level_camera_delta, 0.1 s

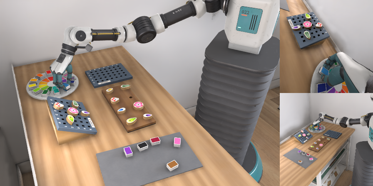R -326 661 980, 0 100 0, -55 0 -84, 19, tips 15 30 124, 23 64 125, 7 64 125, -10 42 57, -22 41 52. Base. Camera 703, 1 58 81, 100 -1 0

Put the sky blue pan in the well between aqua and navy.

R499500499499499500485t501511497i500497499m499495498r499500500l500500500 B500500500
